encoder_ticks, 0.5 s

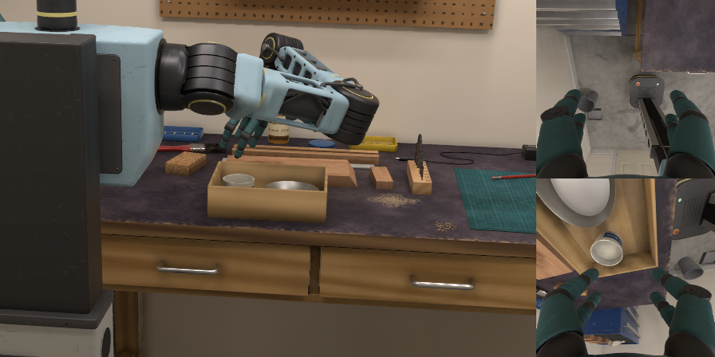R joints 55 58 -48 98 -91 85 47, 511 -240 151, 12 39 -91, -97 26 -1, 69, tips 19 -43 131, 19 42 131, -19 43 131, -19 -43 131. L joints 120 63 -91 108 -68 110 -42, 410 275 339, 0 0 -100, 0 -100 0, 112, tips 19 66 131, 19 -66 131, -19 -66 131, -19 66 131. Torso joints 734. Camera -1311 -427 646, 95 6 -30, 8 -100 3
2675,2710,1497,3163,1018,3010,2585,69,19,-43,131,19,42,131,-19,43,131,-19,-43,131,3418,2766,1008,3271,1271,3299,1572,112,19,66,131,19,-66,131,-19,-66,131,-19,66,131,734

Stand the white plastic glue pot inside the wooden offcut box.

2661,2799,1537,3293,1082,3027,2646,69,19,-43,131,19,43,131,-19,43,131,-19,-43,131,3417,2765,1007,3270,1270,3299,1571,112,19,66,131,19,-66,131,-19,-66,131,-19,66,131,734
